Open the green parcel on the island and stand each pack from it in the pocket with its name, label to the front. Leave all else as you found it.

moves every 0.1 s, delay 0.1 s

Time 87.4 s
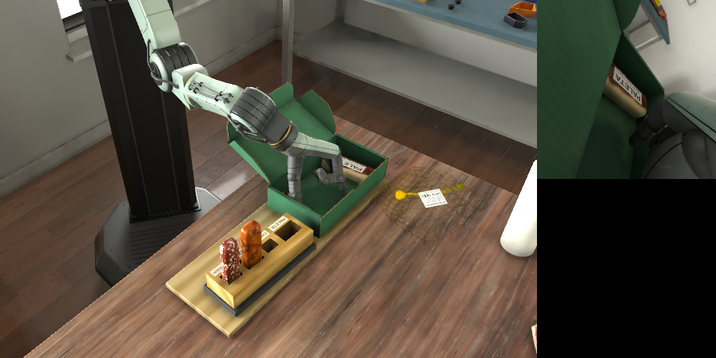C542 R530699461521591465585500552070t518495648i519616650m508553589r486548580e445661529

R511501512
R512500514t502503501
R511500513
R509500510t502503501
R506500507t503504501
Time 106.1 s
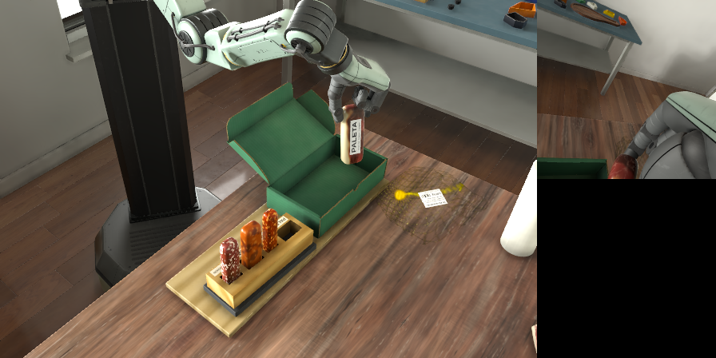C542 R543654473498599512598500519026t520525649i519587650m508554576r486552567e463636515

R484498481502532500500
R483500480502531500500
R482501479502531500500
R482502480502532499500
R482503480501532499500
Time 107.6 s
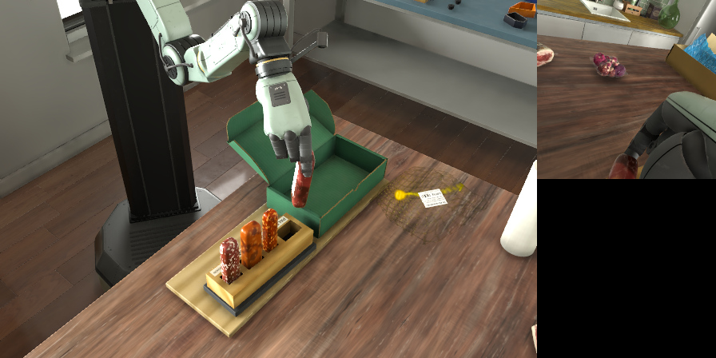C542 R516660440524597498493500400026t519525649i519587650m508554576r486552567e455653526

R490504486500530499500
R491503487499529499500
R492503489499527500500t500510498
R494502490499524500500
R495501492499519500500
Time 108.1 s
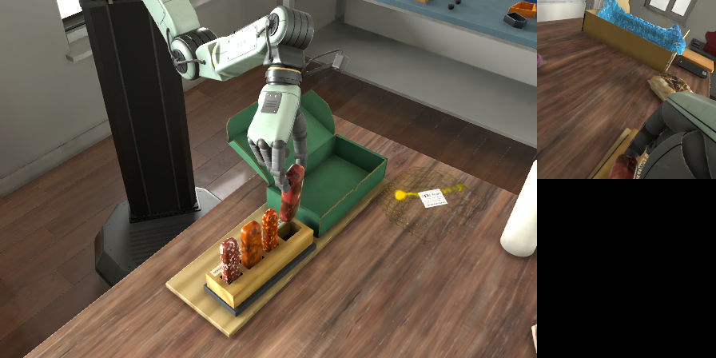C542 R511662432522596485442500419026t519525649i519587650m508554576r486552567e461647524

R496501494500514500500
R498500497500508500500
hold
hold
R501500501496500496500i502489498
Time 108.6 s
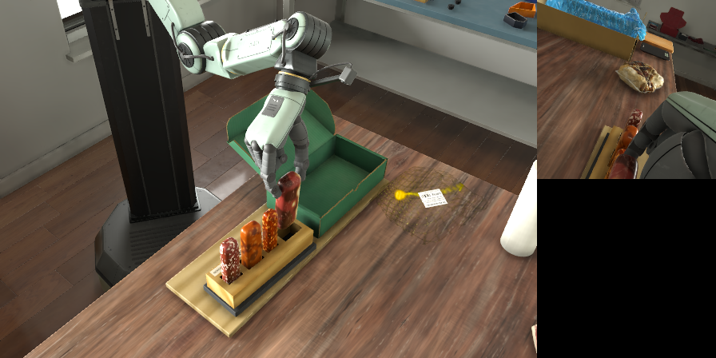C542 R509662430519596480428500430026t519525649i519587650m508554576r486552567e463644522

R502501501492500493500t500511498i502488497
R501504501494500495500
R500505500t501512498
R500507500
R500508500
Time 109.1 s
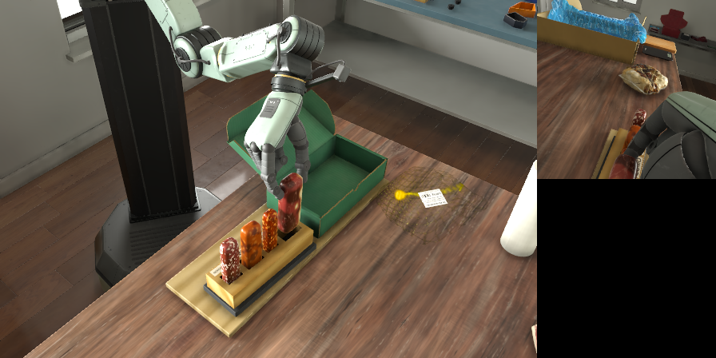C542 R510664430525593473428499430026t518525649i520586650m508554576r486552567e461649526

R499509501
R498511501
R498515501
R499517501
R499514501
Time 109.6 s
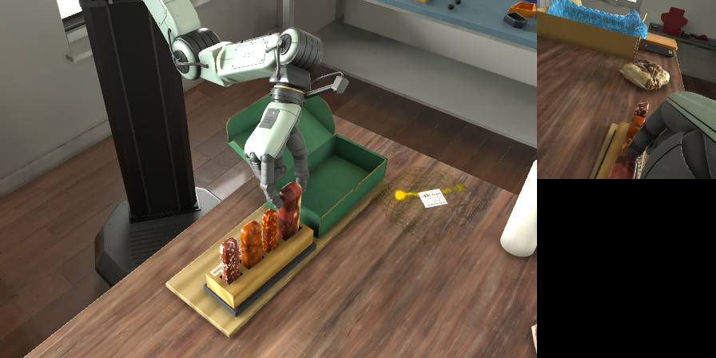C542 R510671430525593473428499430026t518525649i520586649m508554576r486552567e459651527

R499509501
R500503500
hold
hold
hold
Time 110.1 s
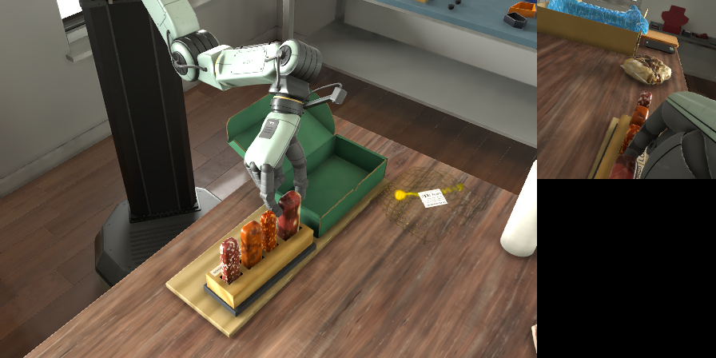C542 R510675430525593473428499430026t518525649i520586649m508554576r486552567e458652528

R500499501t502509499i501492499
R500497502t500503500i500497500
R500494502t500499500i500501500
R499490501
R497482502t500499500i500501500
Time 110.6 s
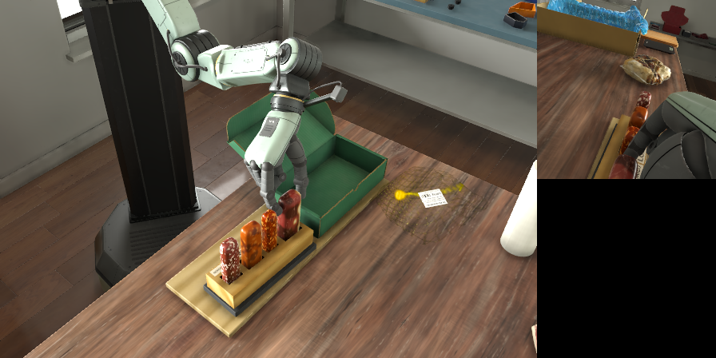C542 R510673430525593473428499430028t518523649i520588650m508554576r486552567e459652528

R496474504t500499500
R495465505t500497500i500503500m500499504r500498504
R494459506500500500500t501497500i500503500m500500507r500497507
R494458506i500503500m500501508r500497508
R495462506t501499500m500500507r500499507
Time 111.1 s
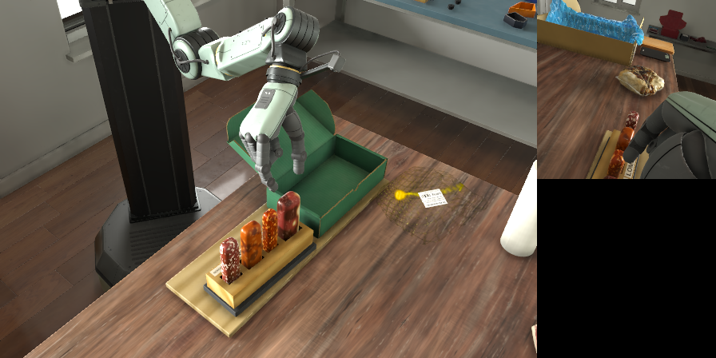C542 R508655433526593472428499430032t519521649i520591650m508553581r486549572e461648525

R496471504m500499506r500500505
R498481502m500499505
R499491501r500500502
hold
hold
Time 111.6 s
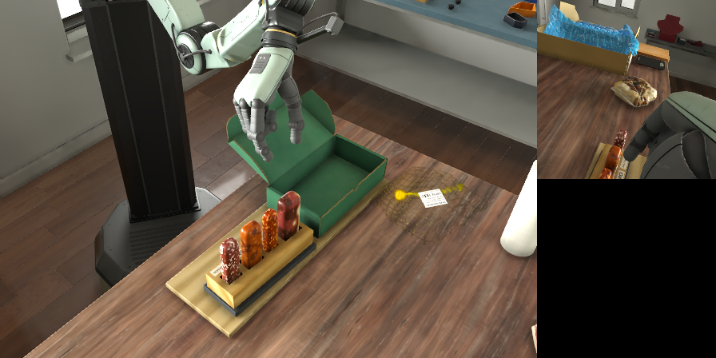C542 R506644435526593473428499430033t519520649i520592650m508552589r486548579e463645523

R500500500
hold
hold
hold
hold
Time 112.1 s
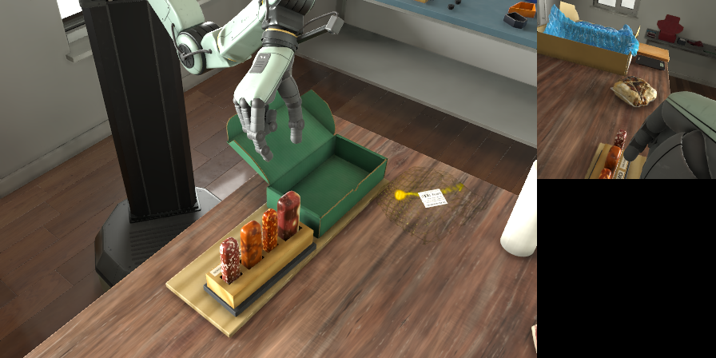C542 R506644435526593473428499430033t519520649i520592650m508553589r486548579e463645523

hold
hold
hold
hold
hold
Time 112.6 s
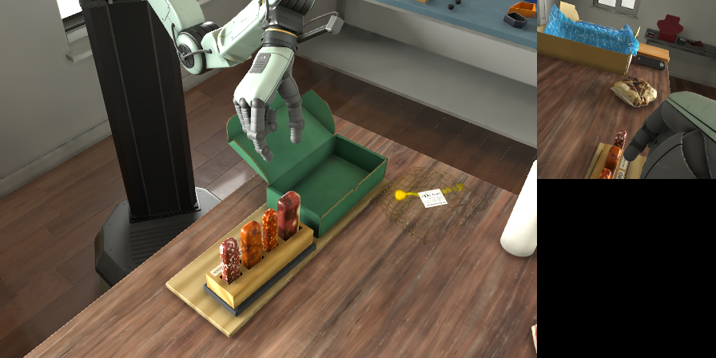C542 R506644435526593473428499430033t519520649i520592650m508553589r486548579e463645523

done
